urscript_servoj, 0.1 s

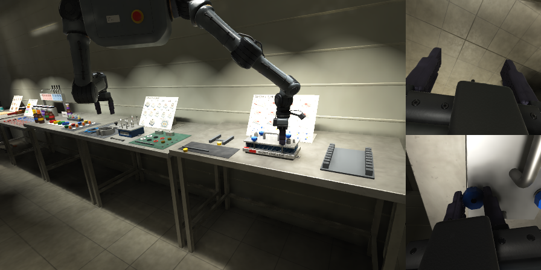R joints -36 36 36 62 -57 -29 -51, 62 -658 102, 0 0 -100, 94 -33 0, 31. L joints -12 2 13 114 19 -104 -48, 342 361 259, 0 0 -100, -29 -96 0, 94. Torso joints 762. Base. Camera -1034 -328 505, 95 6 -30, 4 -100 -8
servoj([-0.6353, 0.6355, 0.6365, 1.0744, -0.9944, -0.5022, -0.8895]) # right
rq_move(172) # right
servoj([-0.2099, 0.0348, 0.2223, 1.9921, 0.3340, -1.8082, -0.8349]) # left
rq_move(0) # left
set_torso([0.762])
set_base([0.000, 0.000, 0.0000])

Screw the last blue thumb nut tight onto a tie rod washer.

servoj([-0.6343, 0.6323, 0.6410, 1.0750, -0.9948, -0.5054, -0.8775]) # right
rq_move(132) # right
set_base([0.000, 0.000, 0.0002])
